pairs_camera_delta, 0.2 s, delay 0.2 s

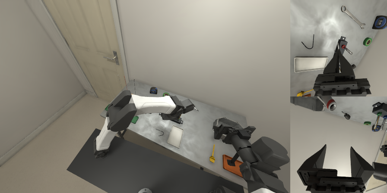R 410 171 513, 16 -53 83, -99 -6 15, 75. L 116 128 666, 6 28 96, 0 -96 28, 1. Camera 703, 0 -65 -76

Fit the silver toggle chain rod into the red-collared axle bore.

R: position x=+0 y=+0 z=+0 | L: position x=+19 y=-39 z=-20 rotation rx=+10.6 ry=+6.3 rz=-30.9 grip=-1
